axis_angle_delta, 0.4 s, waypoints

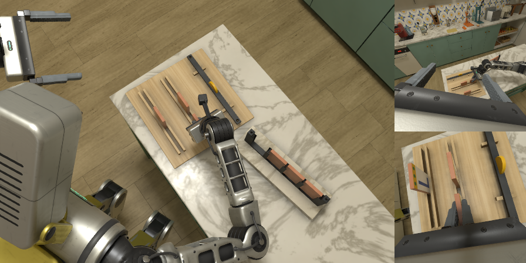R 478 -93 63, 20 47 -86, 91 -40 0, 9. L 346 125 504, 72 -57 -40, -69 -66 -29, 110. Base. Camera 168 -296 1117, 26 17 -95, 54 -84 -1

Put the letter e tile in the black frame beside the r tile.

right position: 0.0 0.0 3.1; gripper: 0.0
left position: 0.0 0.0 0.0
base: 0.0 0.0 0.0
